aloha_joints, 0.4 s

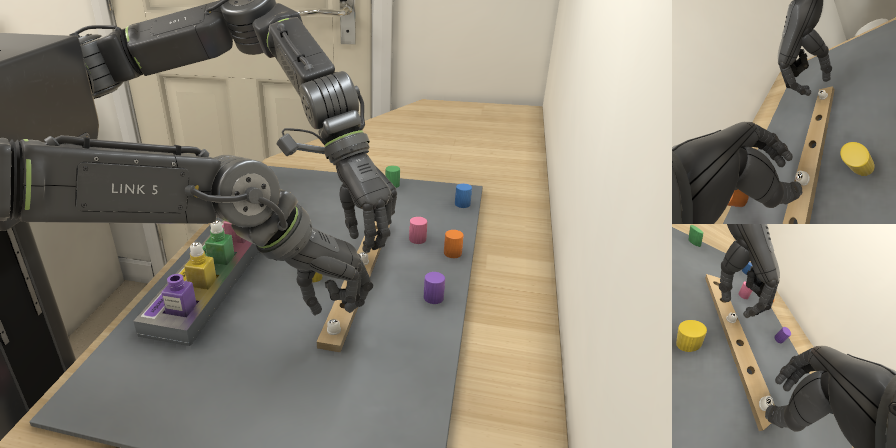R joints 112 36 -123 89 94 -37 24, 618 -130 62, 0 0 -100, 86 50 0, 27, tips 13 20 105, 20 59 105, 5 59 105, -8 34 56, -18 33 49. L joints 107 23 -115 81 97 -40 18, 618 25 62, -1 0 -100, -76 65 1, 26, tips 12 -20 105, 20 -59 106, 6 -59 106, -8 -33 56, -18 -33 50. Torso joints 575. Base. Camera 786 -661 499, -25 83 -51, 96 27 -3
[1.861, 0.398, -2.003, 1.412, 1.700, -0.692, 0.322, 0.33, 0.012, -0.020, 0.105, 0.020, -0.059, 0.106, 0.006, -0.059, 0.106, -0.008, -0.033, 0.056, -0.018, -0.033, 0.050, 1.962, 0.620, -2.141, 1.554, 1.646, -0.645, 0.421, 0.33, 0.013, 0.020, 0.105, 0.020, 0.059, 0.105, 0.005, 0.059, 0.105, -0.008, 0.034, 0.056, -0.018, 0.033, 0.049, 0.575, 0.000, 0.000, 0.000]

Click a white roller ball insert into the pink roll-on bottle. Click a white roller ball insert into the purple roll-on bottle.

[1.855, 0.395, -2.008, 1.408, 1.689, -0.682, 0.328, 0.33, 0.012, -0.019, 0.105, 0.019, -0.059, 0.106, 0.006, -0.059, 0.105, -0.008, -0.033, 0.055, -0.018, -0.034, 0.049, 1.954, 0.620, -2.142, 1.551, 1.632, -0.637, 0.431, 0.33, 0.013, 0.020, 0.105, 0.020, 0.059, 0.106, 0.005, 0.058, 0.105, -0.008, 0.033, 0.056, -0.018, 0.033, 0.050, 0.575, 0.000, 0.000, 0.000]
